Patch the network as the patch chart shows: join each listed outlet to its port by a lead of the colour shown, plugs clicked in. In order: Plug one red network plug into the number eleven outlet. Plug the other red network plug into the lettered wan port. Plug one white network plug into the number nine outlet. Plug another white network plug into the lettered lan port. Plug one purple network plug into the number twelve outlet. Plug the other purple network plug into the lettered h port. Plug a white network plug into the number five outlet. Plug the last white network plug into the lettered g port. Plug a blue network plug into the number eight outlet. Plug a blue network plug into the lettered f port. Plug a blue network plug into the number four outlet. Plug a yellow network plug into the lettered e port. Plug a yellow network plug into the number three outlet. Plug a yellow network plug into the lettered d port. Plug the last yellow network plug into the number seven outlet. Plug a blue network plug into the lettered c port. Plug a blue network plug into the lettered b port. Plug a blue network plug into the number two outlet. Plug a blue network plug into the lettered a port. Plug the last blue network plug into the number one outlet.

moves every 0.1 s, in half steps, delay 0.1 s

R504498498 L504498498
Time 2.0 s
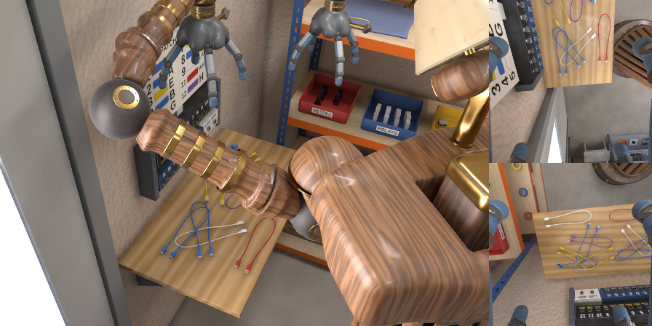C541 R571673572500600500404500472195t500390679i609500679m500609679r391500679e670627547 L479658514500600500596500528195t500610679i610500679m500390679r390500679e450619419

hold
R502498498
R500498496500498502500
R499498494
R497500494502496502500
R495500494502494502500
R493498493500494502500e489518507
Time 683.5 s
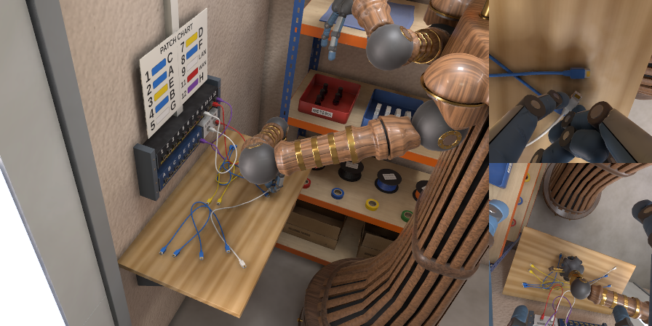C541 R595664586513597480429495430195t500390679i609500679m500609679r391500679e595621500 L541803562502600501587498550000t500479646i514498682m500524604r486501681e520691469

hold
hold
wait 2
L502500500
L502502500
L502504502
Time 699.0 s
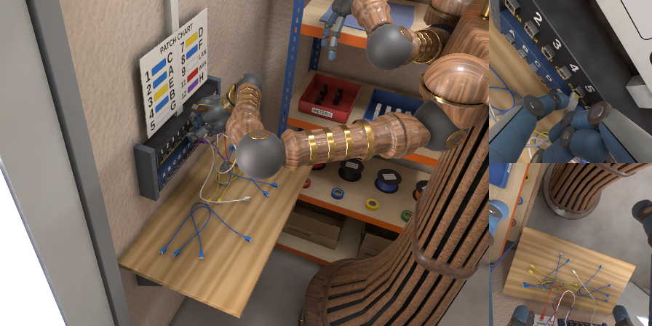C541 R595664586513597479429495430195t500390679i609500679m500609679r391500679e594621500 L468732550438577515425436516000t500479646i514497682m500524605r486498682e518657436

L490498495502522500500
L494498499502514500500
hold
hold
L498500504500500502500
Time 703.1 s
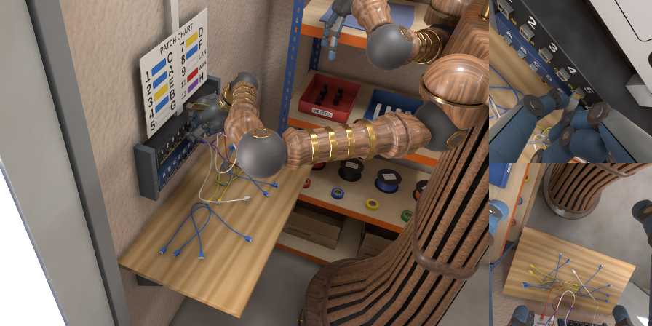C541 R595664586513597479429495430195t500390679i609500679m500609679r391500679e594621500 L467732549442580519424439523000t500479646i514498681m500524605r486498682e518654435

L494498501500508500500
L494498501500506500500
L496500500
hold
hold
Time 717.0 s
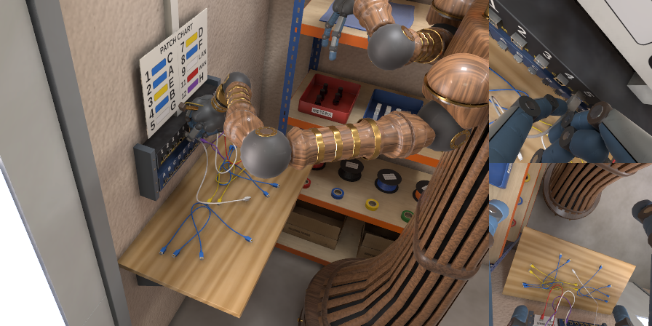C541 R595664586513597480429495430195t500390679i609500679m500609679r391500679e594621500 L466732548448583522424444532000t500479646i510491677m500525604r489491677e519652433

L482500506
L490500505
L498502502
L508502499
L510500499
L510498499t500495493i493504497r508504497
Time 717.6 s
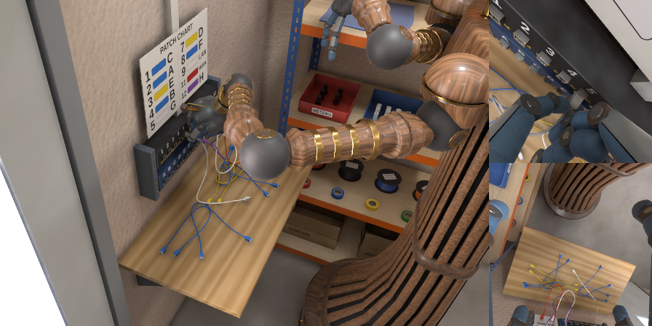C541 R594664586513597479429495430195t500390679i609500679m500609679r391500679e594621500 L467733548448582522424443532000t500479646i510497678m500524605r489497678e519652432

L508496501i489504495r509504497
Lt500495494r509503497
Lt500495495i487502494r511503496
Li485500491r513501493
Lt500495496i504501500r496501500
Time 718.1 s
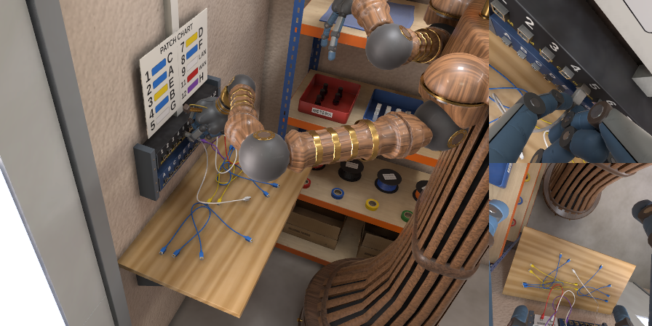C541 R595664586513597479429495430195t500390679i609500679m500609679r391500679e594621500 L469733547447582522425443532000t500479646i511501679m500525604r489501680e519653431

Li508501501r492501501
hold
Lt500495492i508500501r492501501
Li504499500r495499500
Lt500495492i502498499r498498499
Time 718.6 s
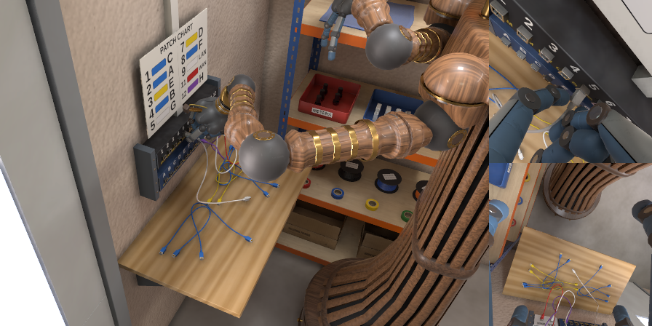C541 R594664586513597479429495430195t500390679i609500679m500609679r391500679e594621500 L468733548447582522425442532000t500479647i518502680m500524605r482502680e519653431

Lr500498499
Lt500495494i500499499
Lt500495495
hold
Lt500495495
Lt500495496
Lt500495495
Lt500495492
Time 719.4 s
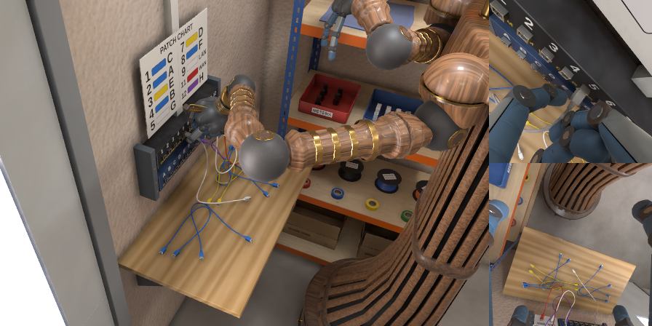C541 R595664586513597480429495430195t500390679i609500679m500609679r391500679e594621500 L468733548447582522425442532000t500479648i520500679m500524605r480500679e519653431

L506494499t500495492
L510488497t500495492
L518482494e502482496
L526478494e503482492
L537472489t500495494e507484483
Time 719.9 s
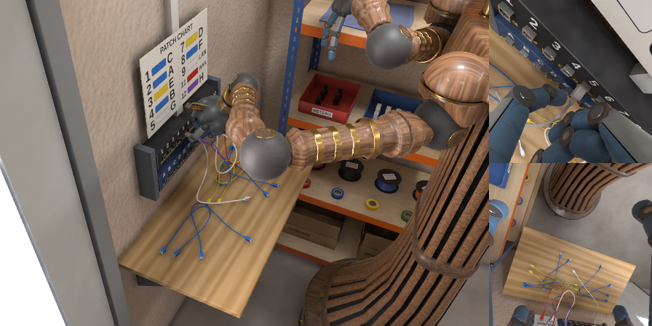C541 R594664586514597479429495430195t500390679i609500679m500609679r391500679e594621500 L471730546447582522425442532000t500479646i520500679m500524604r480500679e520650430

L549468482t500495495
L560462477
L570466474t500495496
L566468474t500495495
L556474479t500495492
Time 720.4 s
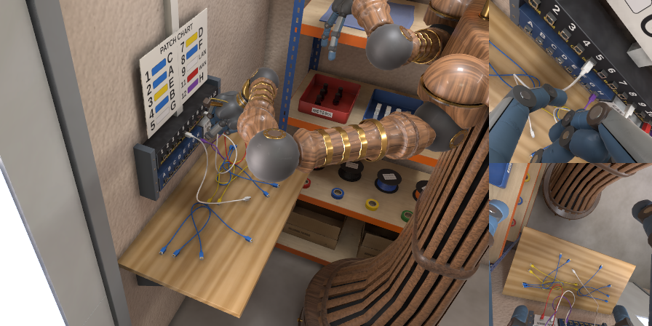C541 R595664586513597479429495430195t500390679i609500679m500609679r391500679e594621500 L486721540447581523425442532000t500479648i520500679m500524605r480500679e523645423

L543480484t500495492e509482483
L529486491t500495492
L516494497
Lt500495494
hold
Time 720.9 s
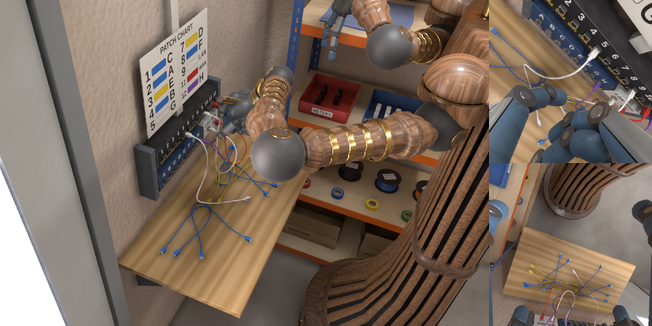C541 R595664586513597479429495430195t500390679i609500679m500609679r391500679e594621500 L494718537447581523425442532000t500479646i520500679m500524604r480500679e525641419

Lt500495495
L504498502t500495495
L506502503498504500500t500495496
L510510503494508499500t500495495
L514520505490514499500t500495492
L519526506488520499500t500495492
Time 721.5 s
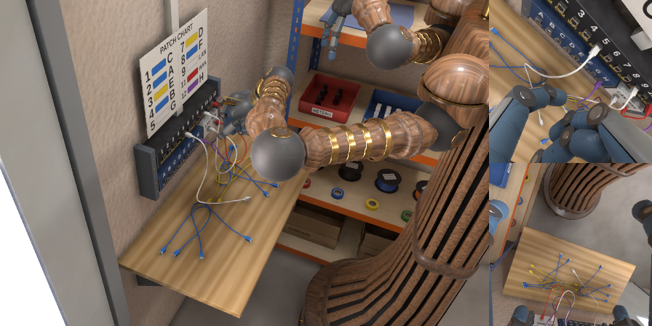C541 R595664586513597480429495430195t500390679i609500679m500609679r391500679e594621500 L495719537448582522425443535000t500479648i520500679m500524605r480500679e524641420

L523534506484526499500t500495492
L525540508482528498500
L527540508482530498500t500495494
L527540508482532498500
L527540508484532495500t500495495e494492519
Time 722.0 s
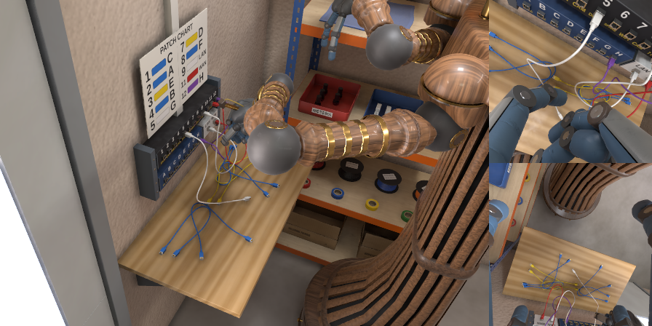C541 R595664586513597480429495430195t500390679i609500679m500609679r391500679e594621500 L500729538454586521437452560000t500479646i520500679m500524604r480500679e523640424

L527540506484530495500t500495495e492492525
L527540506484530495500t500495496
L527540508486532495500t500495495
L525540506486532495500t500495492
L525540508486534495500t500495492
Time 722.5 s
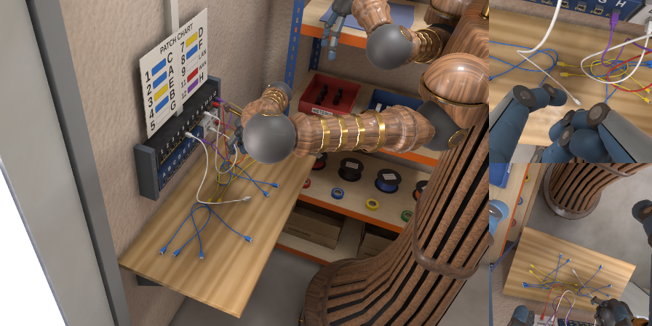C541 R595664586513597480429495430195t500390679i609500679m500609679r391500679e594621500 L507742540464591520457465583000t500479648i520500679m500524605r480500679e520639431

L527540508488534495500t500495492
L527540508488532495500
L525540508490532495500
L525540506490534495500t500495494
L525538506490534495500t500495495
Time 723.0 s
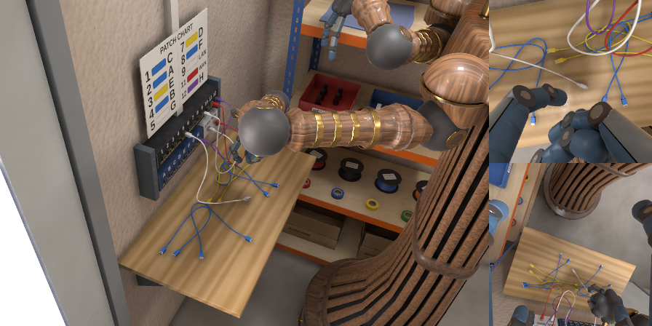C541 R595664586513597480429495430195t500390679i609500679m500609679r391500679e594621500 L514754542474595518485478596000t500479646i520500679m500524604r480500679e518640437

L523538506492534495500e494502525
L525540508492534495500t500495496
L525538508492534495500t500495495
L525538508493534493500t500495492
L525540506493534493500t500495492
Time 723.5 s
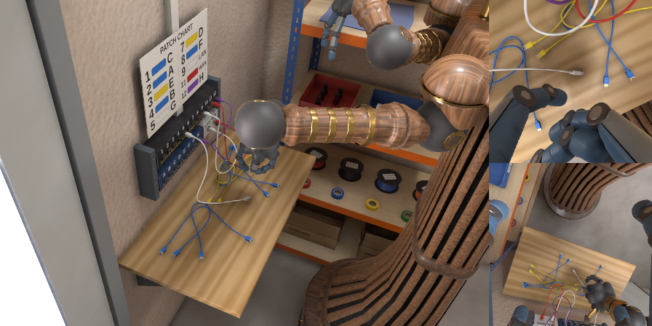C541 R595664586513597480429495430195t500390679i609500679m500609679r391500679e594621500 L519764543484597516514486598000t500479648i520500679m500524605r480500679e516642445

L525540506495534494500t500495492
L525538506495534494500
L523538508495536494500t500495494
L525540508495536492500
L525540508497534492500t500495495
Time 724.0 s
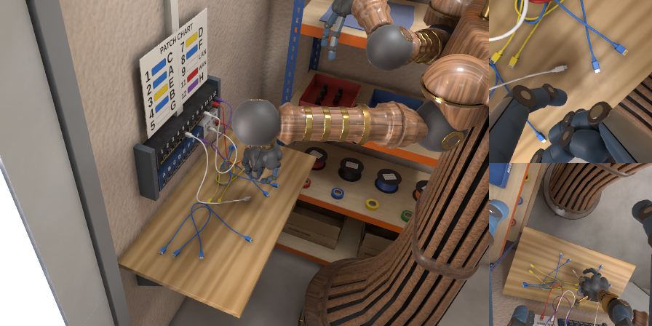C541 R595664586513597480429495430195t500390679i609500679m500609679r391500679e595621500 L526777545496599514549490587000t500479646i520500679m500524604r480500679e515646452

L525538506499534494500t500495495
L523538506499534494500t500495496
L523538506499534492500t500495495
L509536511499530494500t500495492
L493534517500526496500t500495492
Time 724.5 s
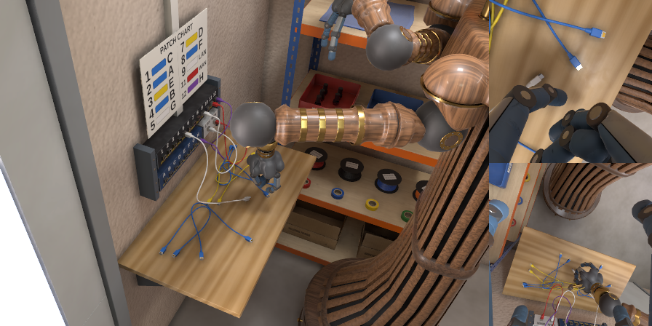C541 R595664586513597480429495430195t500390679i609500679m500609679r391500679e595621500 L533788546508599512574486566000t500479648i520500679m500524605r480500679e514653458

L472528523500520496500t500495492
L452522526500512498500
L442516529502506498500
L440512527t500495494
L452508520500500502500t500495495
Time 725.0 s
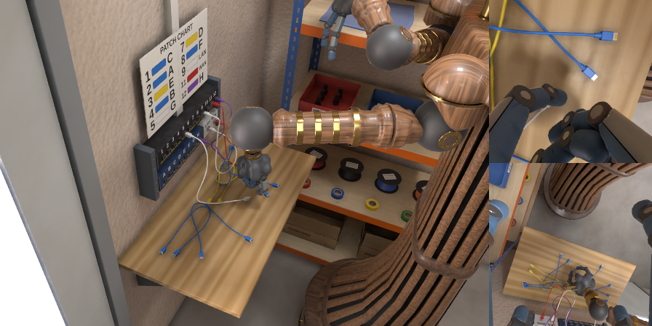C541 R594664586513597480429495430195t500390679i609500679m500609679r391500679e595621500 L523796553513599510583483553000t500479646i520500679m500524604r480500679e514661464

L469504515
L487500509t500495496
Lt500495495
Lt500495492
Lt500495492
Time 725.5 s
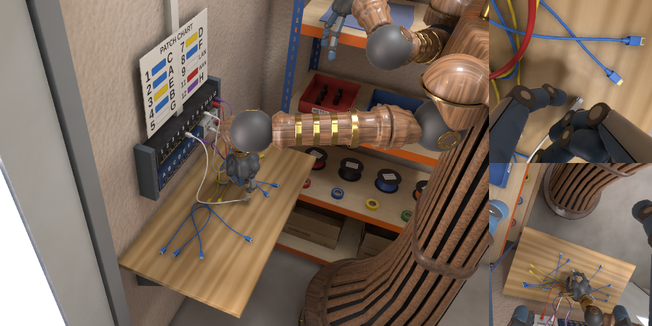C541 R595664586513597480429495430195t500390679i609500679m500609679r391500679e595621500 L515797556513599510583484553000t500479648i520500679m500524605r480500679e514664467

L504500500t500495492
L504504496496500502500
L505510490493500507500t500495494
L507518485491498509500
L509524483491498509500t500495495e501514516
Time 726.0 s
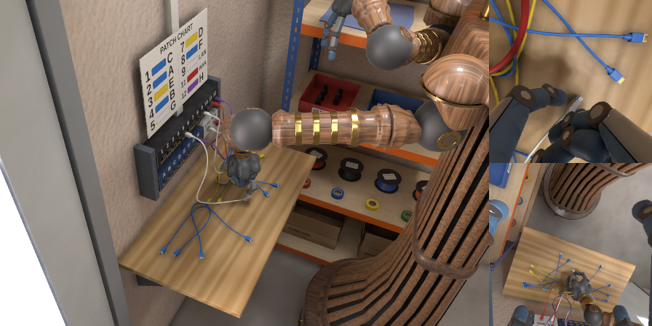C541 R594664586513597480429495430195t500390679i609500679m500609679r391500679e595621500 L515799554510599508584487553000t500479646i520500679m500524604r480500679e514663468

L509528483491500507500t500495495e504536502
L509528487493500507500t500495496e504534504
L505520492t500495495
L504512498498500502500t500495492
L502504502t500495492
